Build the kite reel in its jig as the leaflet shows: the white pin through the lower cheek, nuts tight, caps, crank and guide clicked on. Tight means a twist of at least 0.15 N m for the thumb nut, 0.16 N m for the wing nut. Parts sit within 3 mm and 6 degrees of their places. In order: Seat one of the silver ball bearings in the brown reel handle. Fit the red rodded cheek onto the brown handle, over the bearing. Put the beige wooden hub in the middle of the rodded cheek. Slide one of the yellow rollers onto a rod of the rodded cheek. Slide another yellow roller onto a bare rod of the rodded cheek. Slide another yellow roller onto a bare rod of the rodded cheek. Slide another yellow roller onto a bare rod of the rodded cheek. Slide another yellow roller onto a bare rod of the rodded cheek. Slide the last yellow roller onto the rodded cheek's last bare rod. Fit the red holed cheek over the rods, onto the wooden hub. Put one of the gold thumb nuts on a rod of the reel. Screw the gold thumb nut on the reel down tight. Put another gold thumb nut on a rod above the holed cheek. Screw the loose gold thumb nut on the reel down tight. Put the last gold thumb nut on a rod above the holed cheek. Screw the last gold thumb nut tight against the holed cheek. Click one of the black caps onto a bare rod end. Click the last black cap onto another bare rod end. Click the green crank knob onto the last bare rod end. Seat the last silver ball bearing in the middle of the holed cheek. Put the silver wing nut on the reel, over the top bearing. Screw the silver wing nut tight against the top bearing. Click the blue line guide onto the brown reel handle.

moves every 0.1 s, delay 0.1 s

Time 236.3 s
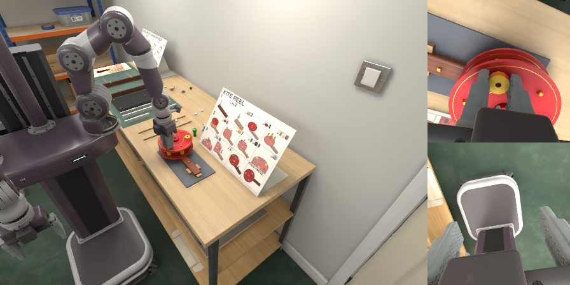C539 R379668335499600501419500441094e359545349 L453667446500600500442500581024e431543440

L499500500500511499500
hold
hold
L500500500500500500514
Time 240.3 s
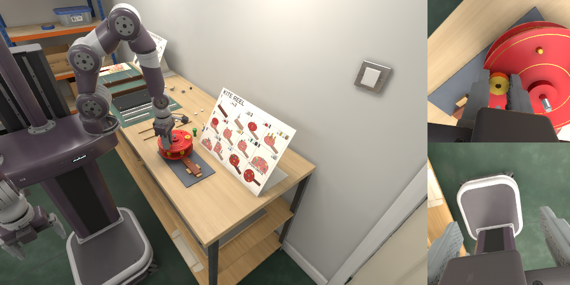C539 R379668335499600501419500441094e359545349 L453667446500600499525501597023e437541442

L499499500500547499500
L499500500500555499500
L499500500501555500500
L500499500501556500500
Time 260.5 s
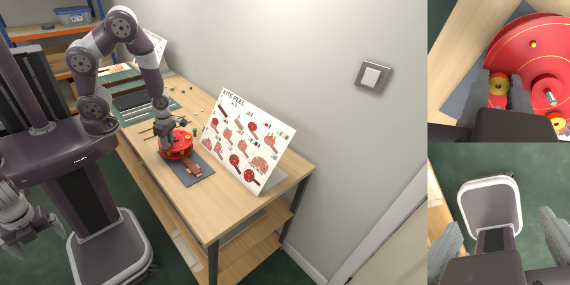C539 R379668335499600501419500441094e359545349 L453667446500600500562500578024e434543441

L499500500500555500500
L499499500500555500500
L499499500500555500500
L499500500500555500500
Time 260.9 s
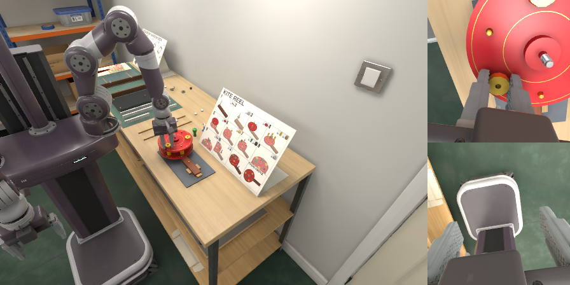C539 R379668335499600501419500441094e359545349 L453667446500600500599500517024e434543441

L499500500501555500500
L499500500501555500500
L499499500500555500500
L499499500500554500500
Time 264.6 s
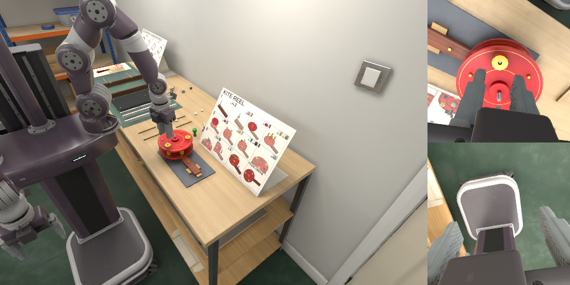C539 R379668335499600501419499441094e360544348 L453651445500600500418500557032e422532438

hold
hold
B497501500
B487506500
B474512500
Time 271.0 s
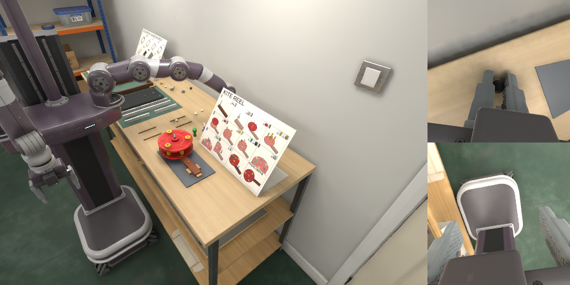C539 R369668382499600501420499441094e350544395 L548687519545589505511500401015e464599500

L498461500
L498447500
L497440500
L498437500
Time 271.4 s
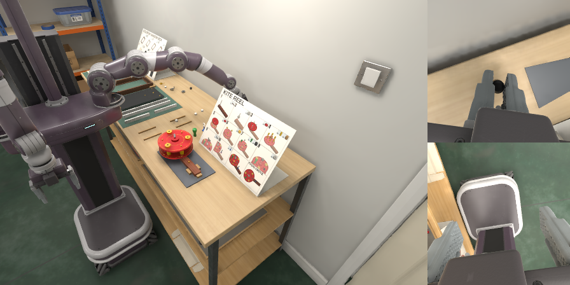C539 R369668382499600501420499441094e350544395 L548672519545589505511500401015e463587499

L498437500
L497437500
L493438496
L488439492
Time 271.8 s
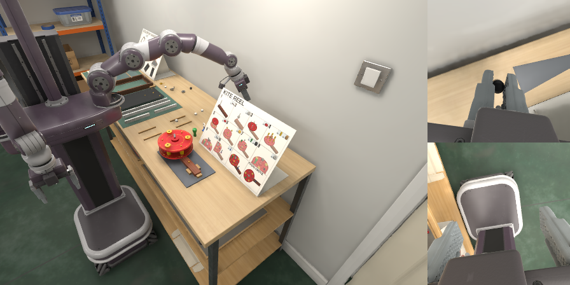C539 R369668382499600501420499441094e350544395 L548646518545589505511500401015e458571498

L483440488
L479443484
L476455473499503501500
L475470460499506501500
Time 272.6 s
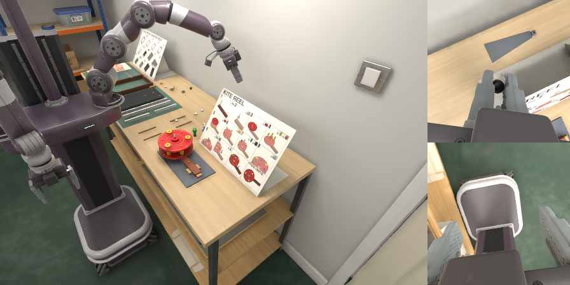C539 R369668382499600501420499441094e350544395 L531614490546589500499501400015e437541483

L476505441499511501500
L475505441500512500500
L475505441500512500500
L475505441499512501500
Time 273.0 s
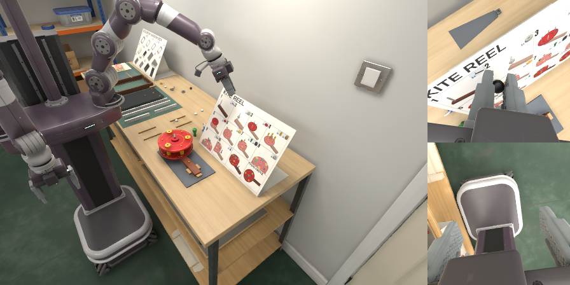C539 R369668382499600501420499441094e350544395 L521616465545589493483501401015e430537474

L475505440499513501500
L476505440499513501500
L476507440499512501500
L478509440499512500500
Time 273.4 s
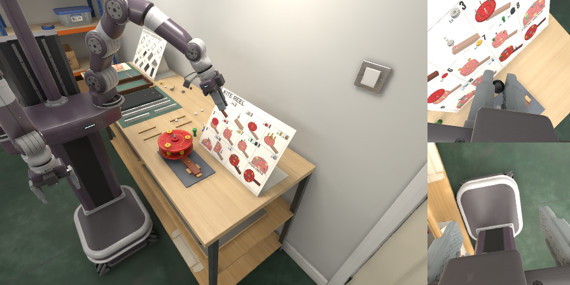C539 R369668382499600501420499441094e350544395 L512618442543589486468501405015e427536468

L480512440499511500500
L484516441499510500500
L492525445499510500500
L501533450499509500500
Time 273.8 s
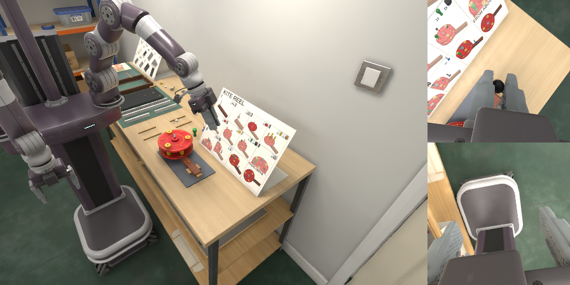C539 R368668382499600500420499441094e350544395 L505624417540589480454501411015e428539457

L512541460499506500500
L520546471
L521543480499502499500
L517536487
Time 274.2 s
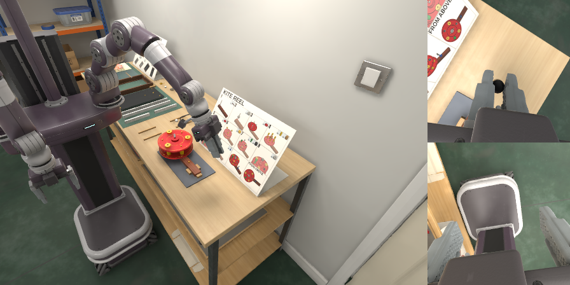C539 R369668382499600501420500441094e350544395 L510641399537590476446500416015e438553446

L509525493
L503516498
L500507499
L499502500
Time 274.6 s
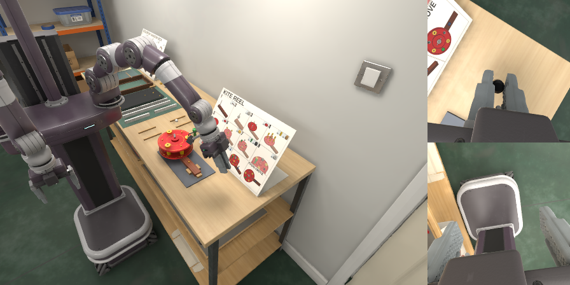C539 R368668382499600501420500441094e350544395 L515654396538589475445500417015e444564442

hold
hold
B499500500
B493500500
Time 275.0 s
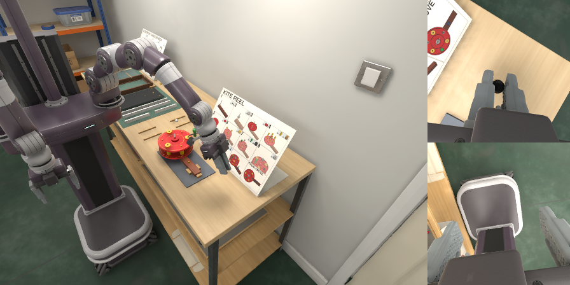C539 R369668382499600501420500441094e350544395 L515654395538589475445500417015e444564442

B483499500
B470497500
B459496500
B450496499
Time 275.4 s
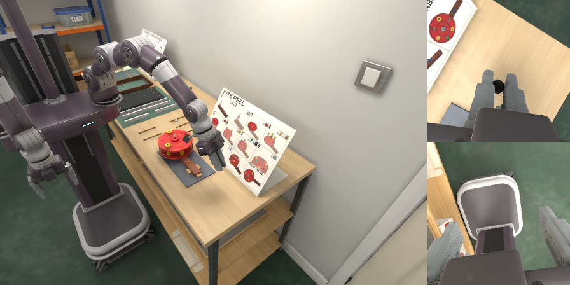C539 R361668391499600501420499441094e342544405 L507654404538589475445500417015e436563451

B443496499
B438495499
B436495499
B437495499
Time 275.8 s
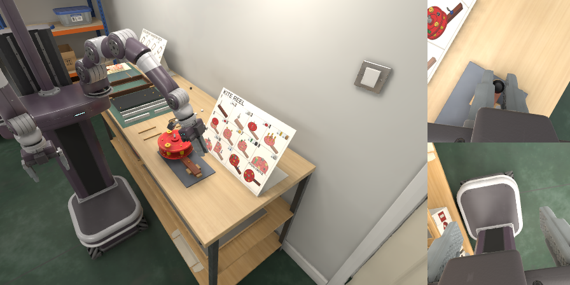C539 R343668411499600501419499441094e325544424 L489654424538589475445500417015e419564470

B441495500
B448495500
B456496500
B466498499
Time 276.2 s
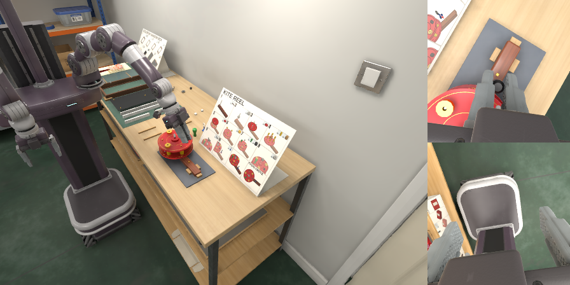C539 R327667428499600500419500441094e309544441 L474654442538589475445500417015e404564488

B478499499
B490499500
hold
hold
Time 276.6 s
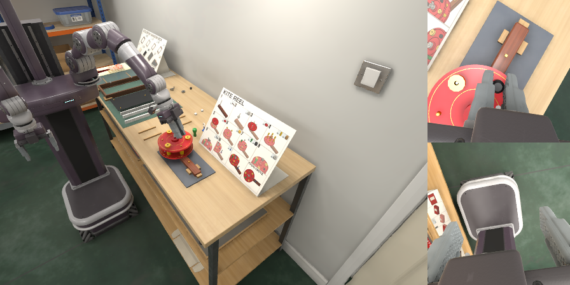C539 R323667433499600500419500441094e305544446 L470654446538589475444500417015e400564492

hold
hold
hold
L498490502
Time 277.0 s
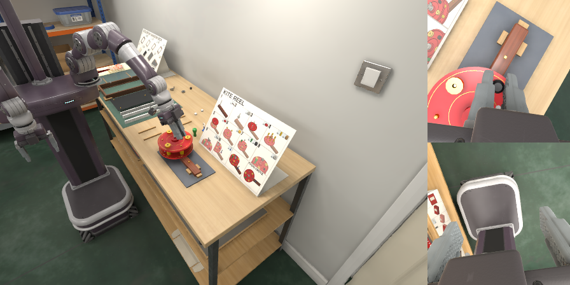C539 R324668433499600500419500441094e305544446 L470654446538589475444500417015e400564492

L499487501
L499502502
L499520503
L499522503
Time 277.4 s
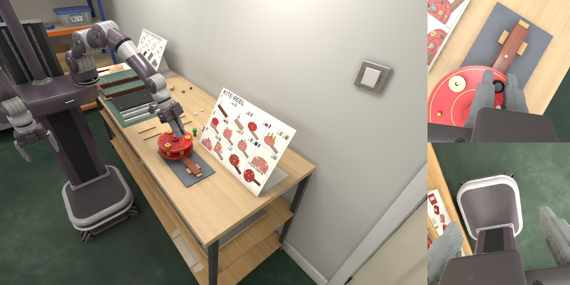C539 R324668432499600501419500441094e305544446 L470654446538589475444500417015e399563493

L499515501
L498506500
L498501500
hold
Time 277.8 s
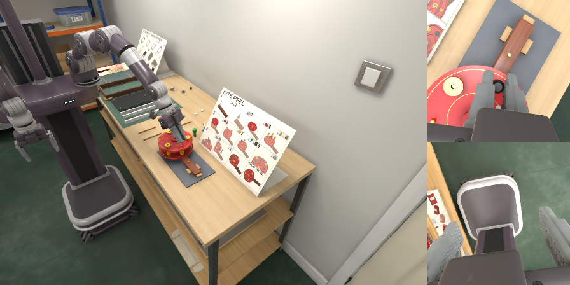C539 R324668432499600501419500441094e305544446 L470660447538589475444500417015e401567492

hold
L497505501
L495510502
L496509502
L498506501
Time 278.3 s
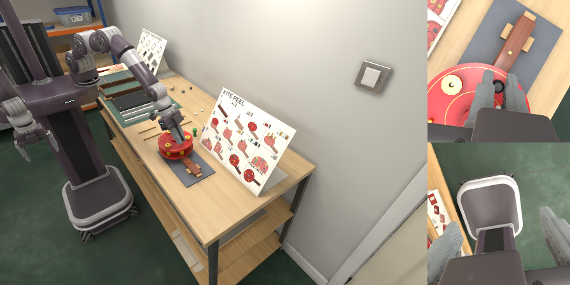C539 R324668432499600501419500441094e305544446 L469663447538589475444500417015e401568491

L499506500
L499506500
L499503500
hold
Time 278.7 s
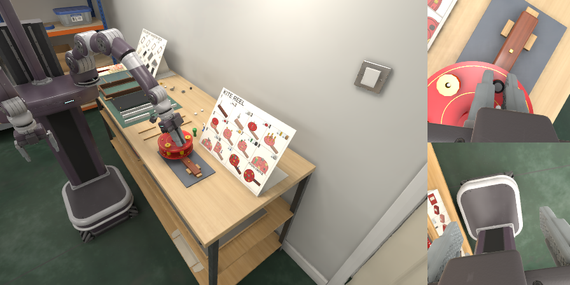C539 R324668432499600501419500441094e305544446 L469666447538589475444500417015e402570491

hold
L499501501
L499503500
L498504500
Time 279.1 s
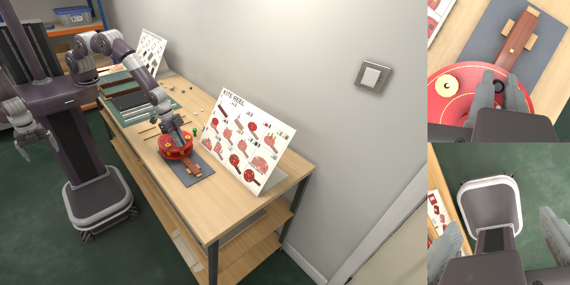C539 R324668432499600501419500441094e305544446 L469667447538589475444500417015e402571491

L498505501
hold
hold
L498501501
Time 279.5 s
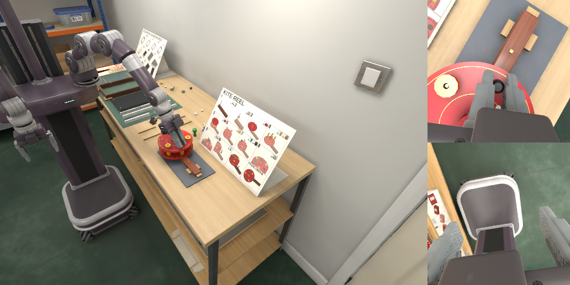C539 R324668432499600501419500441094e305544446 L469667447538589475445500417015e402571491

L498498501
L498496501
L499494501
L499494500
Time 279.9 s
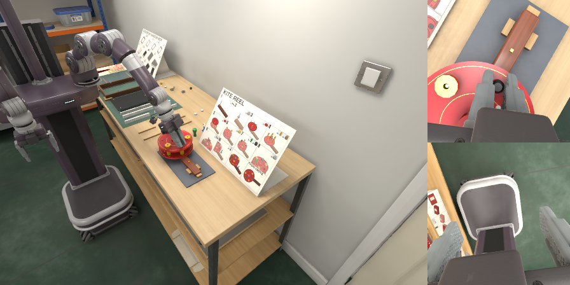C539 R324668432499600501419499441094e305544446 L469667447538589475445500417015e402571491

hold
hold
hold
L500498500
L501500500
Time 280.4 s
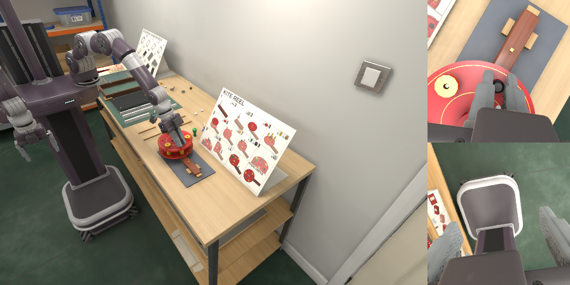C539 R324668433499600501419499441094e305544446 L469666447537589475445500417015e402570491

hold
hold
hold
L499499500500500499515
L499499500500500499510
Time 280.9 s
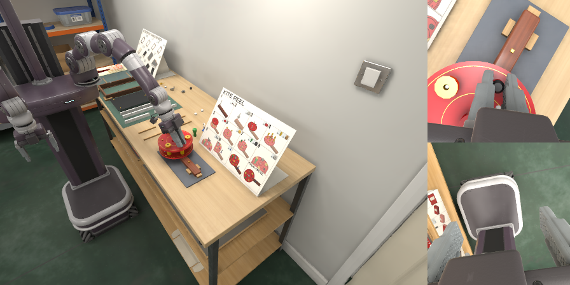C539 R324668432499600501419500441094e305544446 L469667447537589475445500417015e402571491

hold
hold
hold
hold
L499489501
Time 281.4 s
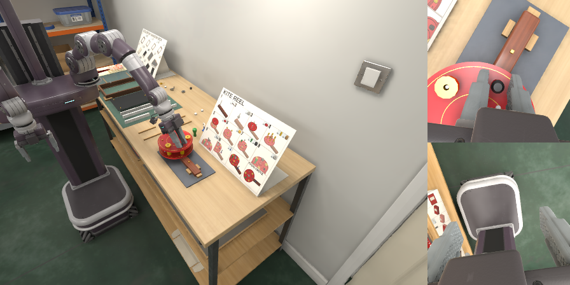C539 R324668432499600501419500441094e305544446 L469667447538589475445501417025e402571491

L499477502500499500500
L498464509500498500500
L498459519500497501500
L498473538500494501500
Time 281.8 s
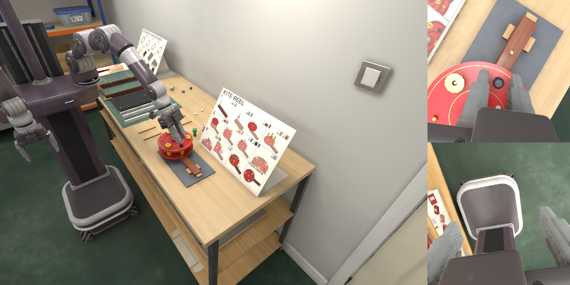C539 R324668432499600501419500441094e305544446 L469656450539589476446500416025e399561495

L498493556501492501507
L498504564501490502500
L499507565501489502500
L498508565501488502500
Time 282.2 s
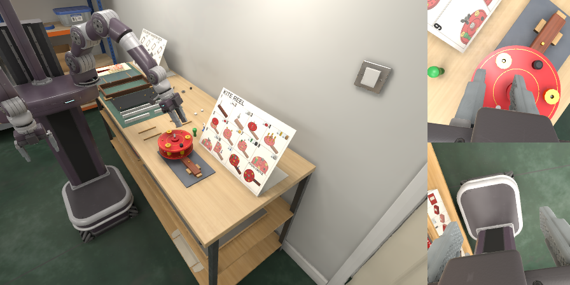C539 R324668433499600501419500441094e305544446 L469653473540590481457500410032e398554507

L497507566501488502500
L497506566501487501500
L497507566501486502500
L497508566501486502500
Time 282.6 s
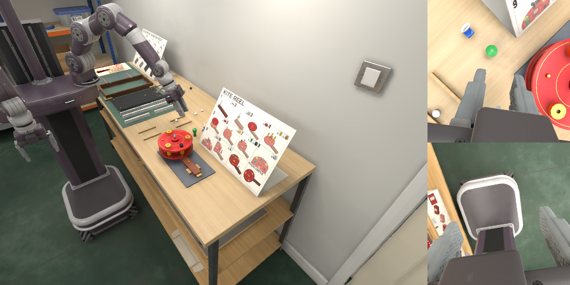C539 R324668433499600501419500441094e305544446 L468655497541591487472499404032e398552516

L497507567501486502500
L497507568501485502500
L496508567501485502500
L496508567501485502500
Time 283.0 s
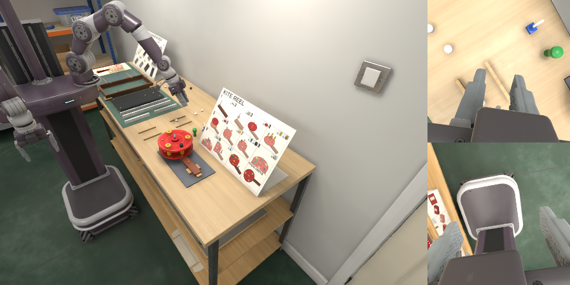C539 R324668433499600501419500441094e305544446 L467659529539592497495499400032e400552532

L496507567501485502500
L496507567501485502500
L496507566501485502500
L495507566501485502500
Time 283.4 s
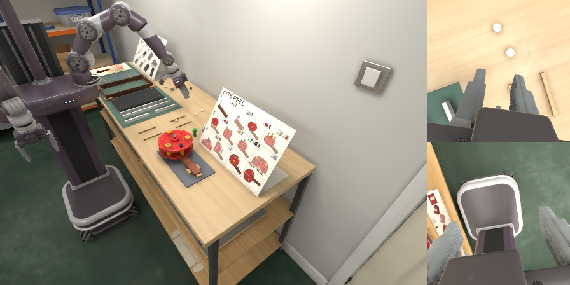C539 R324668433499600501419500441094e305544446 L466662557536593505517499401032e401556545

L495507566500485501500
L496506566500486501500
L496507566500487501500
L496507565500487501500
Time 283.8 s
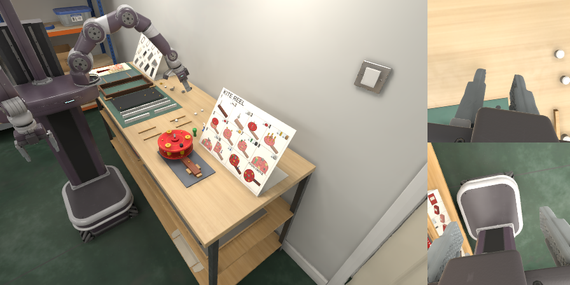C539 R324668433499600501419500441094e305544446 L465665585532594512537499407032e402562559

L495507565501488501500
L496506565501489501500
L496506563500489501500
L496507555500491501500
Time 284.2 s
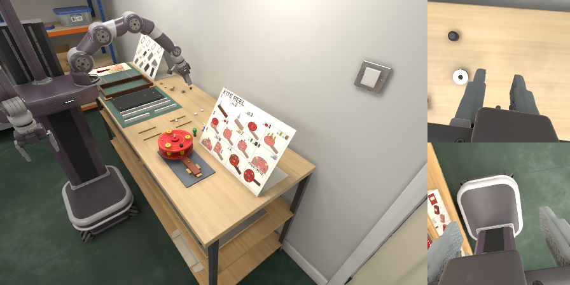C539 R324668433499600501419500441094e305544446 L464668609528595516550499413032e402570570

L496508544501493500500
L497510528501496500500
R499500499 L498511513501498500500
L499507505
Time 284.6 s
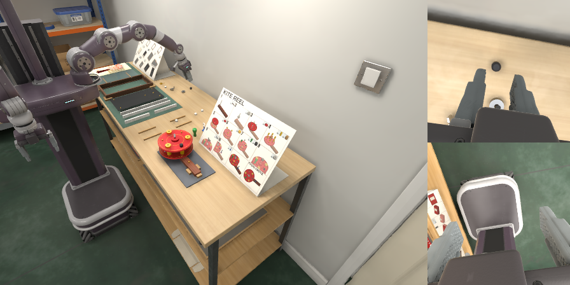C539 R324667433499600500419500441094e305544446 L462673628525595518559500419032e402584579

hold
hold
hold
L501507499
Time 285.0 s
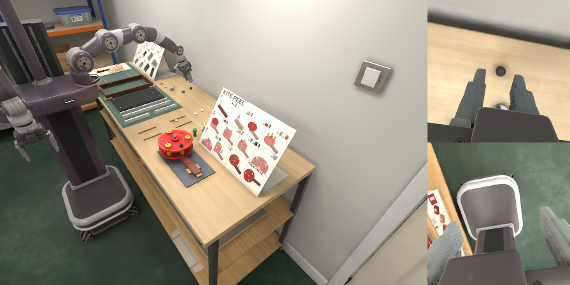C539 R324668433499600501419500441094e305544446 L462674629525595519559500419032e402584580

L503515498
L505523499
L505527501
L503522502
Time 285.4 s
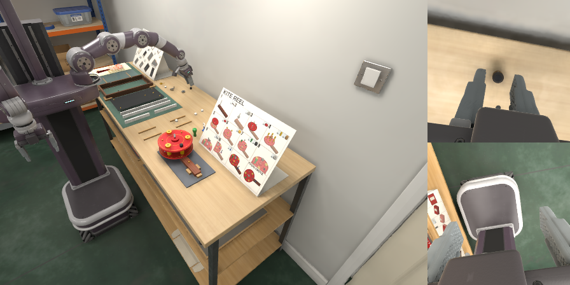C539 R324668433499600501419500441094e305544446 L464684629525595518559500419032e404594580

L501513501
L499505500
hold
L499499500
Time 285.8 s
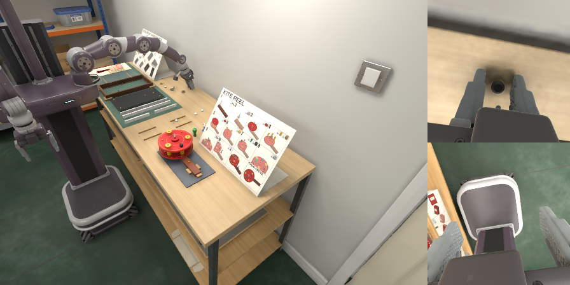C539 R324668433499600501419500441094e305544446 L465688629525595519559500419032e404598580

L499499500500500500468
hold
hold
hold
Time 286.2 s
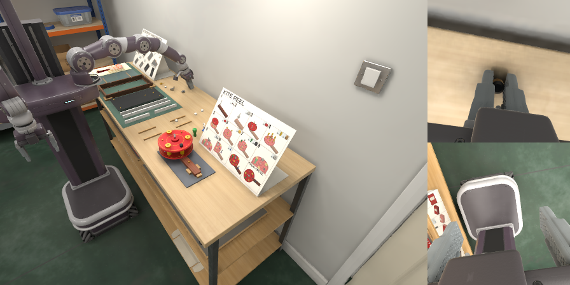C539 R324668433499600500419499441094e305544446 L465688630525595519559500419015e404598580

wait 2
L499490500
L499479498
L499466491500501500500
L500459481500503500500
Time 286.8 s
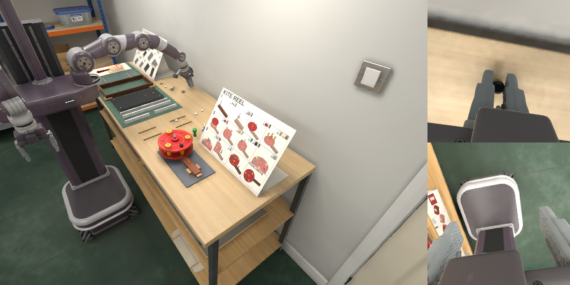C539 R324668433499600500419499441094e305544446 L465682629525595519559500419015e404594580

L500468463499506500500
L500482447499508501500
L500490439499510501500
L500492437499511501500
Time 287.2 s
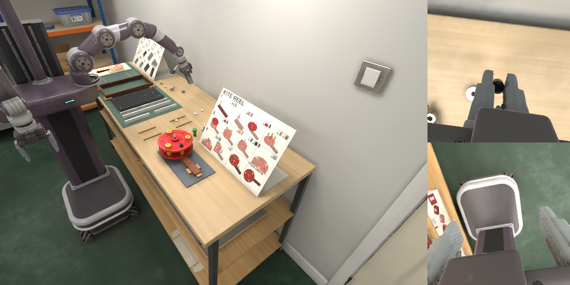C539 R324668433499600500419499441094e305544446 L466670608528595516549500413015e404573569

L500493438499512501500
L500493438499512500500
L500493438499513500500
L500493437499514500500
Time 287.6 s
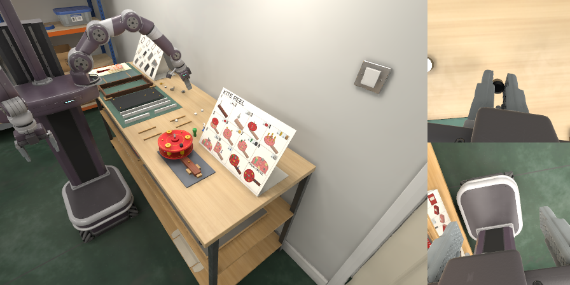C539 R324668433499600500419499441094e305544446 L466667582530595511533500406015e404563556

L500493438499514501500
L500493438499514501500
L500493437499514500500
L500493437499514500500
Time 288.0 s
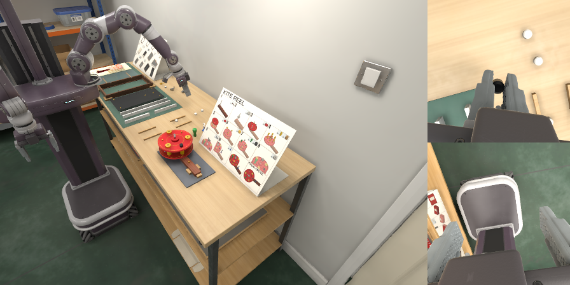C539 R324668432499600500419499441094e305544446 L467665555531595505513501401015e403558543

L499493438499514500500
L499493438499515500500
L499493437499515500500
L500492437499514500500
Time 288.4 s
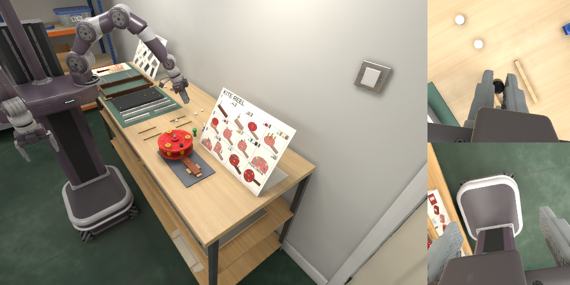C539 R324668432499600500419499441094e305544446 L467662529531595498492501400015e402555530

L500492438499513500500
L499492438500513500500
L499492438500512500500
L499492438499512500500
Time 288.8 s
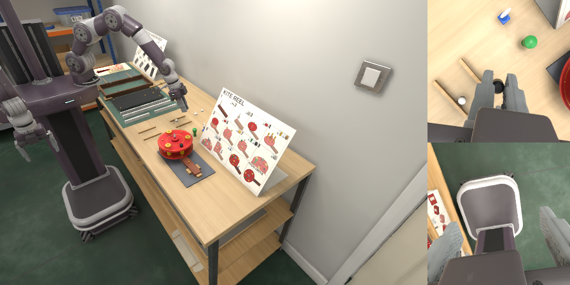C539 R324668432499600500419499441094e305544446 L468659502530595493474501403015e401555517

L499493438499511500500
L499493440499510500500
L498497449499508500500
L498503460499506500500
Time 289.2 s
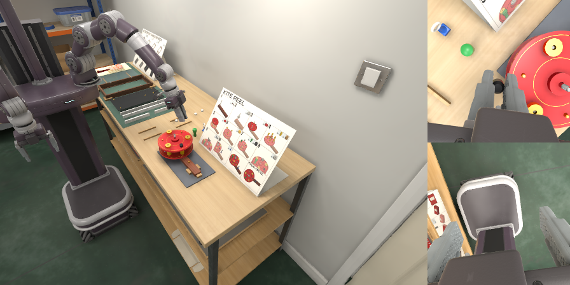C539 R324668432499600501419499441094e305544446 L468657478529595489461501408015e401558505

L499507476499504500500
L499510491
L499506499
hold
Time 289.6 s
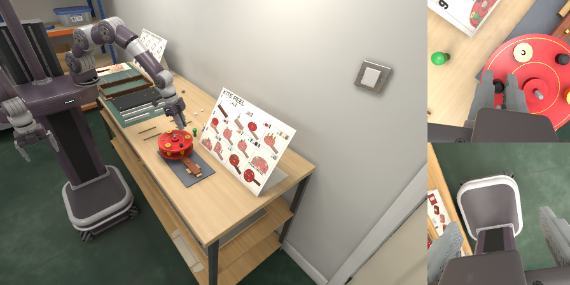C539 R324668432499600501419499441094e305544446 L468661471528595487458500409015e402562502

L498499500
hold
hold
hold
L497504502
